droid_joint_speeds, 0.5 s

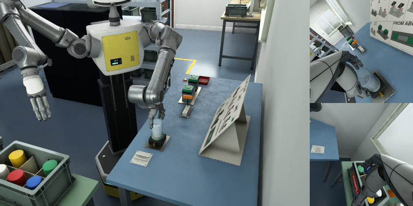R joints 13 136 -32 135 81 -20 53, 478 -476 288, 0 0 -100, 100 0 0, 104, tips 9 -10 133, 25 112 135, 7 113 135, -11 113 131. L joints 106 10 -123 52 -49 98 -9, 593 -14 134, 0 1 -100, 56 -83 0, 71, tips 12 -8 134, 25 -95 136, 6 -95 135, -11 -44 66. Torso joints 755. Base. Camera 1468 -425 841, -77 36 -53, 44 90 -4

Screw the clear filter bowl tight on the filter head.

[-0.01, 0.00, 0.02, -0.01, 0.02, 0.00, -0.01, 0.00, 0.000, 0.000, 0.000, 0.000, 0.000, 0.000, 0.000, 0.000, 0.000, 0.000, 0.000, 0.000, 0.26, 0.12, 0.02, 0.05, 0.12, 0.20, -0.07, 0.23, 0.000, 0.003, 0.000, 0.001, -0.002, 0.000, 0.000, 0.000, 0.000, 0.000, 0.001, 0.006, -0.002, 0.000, 0.000, 0.000]
